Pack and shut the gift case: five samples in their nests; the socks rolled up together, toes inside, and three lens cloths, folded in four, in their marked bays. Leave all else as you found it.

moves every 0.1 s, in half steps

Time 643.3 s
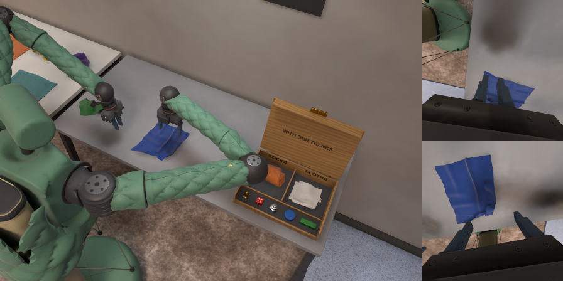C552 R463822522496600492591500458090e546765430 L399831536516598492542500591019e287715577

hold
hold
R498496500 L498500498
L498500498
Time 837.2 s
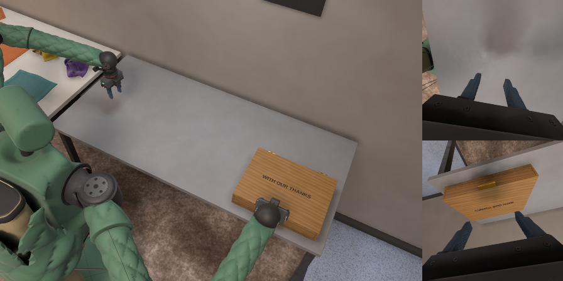C552 R572802414531575559412500547095e477775283 L388824585500600500557500582050e267732579

hold
R498496500
hold
hold
hold
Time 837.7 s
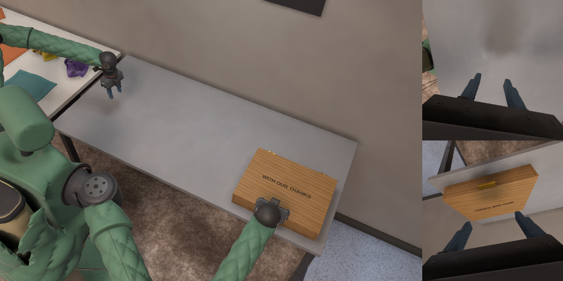C552 R572802414531574559412499547095e477775283 L388824585500600500557500582050e267732578

hold
hold
hold
hold
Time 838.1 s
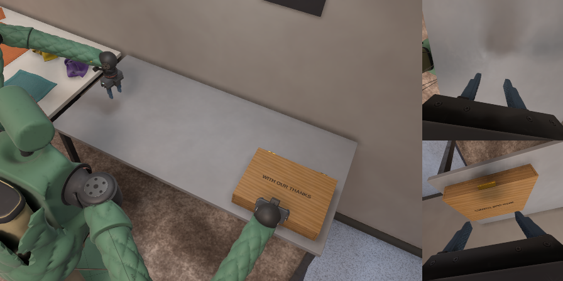C552 R572802414531574559412499547095e477775283 L388824585500600500557500582050e267732578

hold
hold
hold
hold
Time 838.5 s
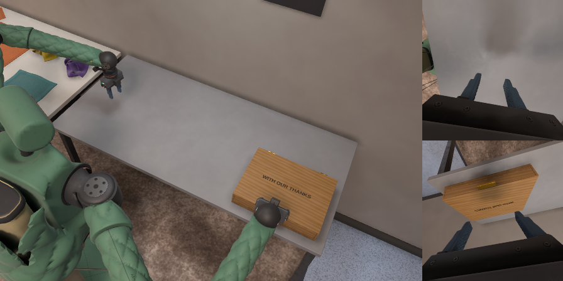C552 R572802414531574559412499547095e477775283 L388824585500600500557500582050e267732578

done
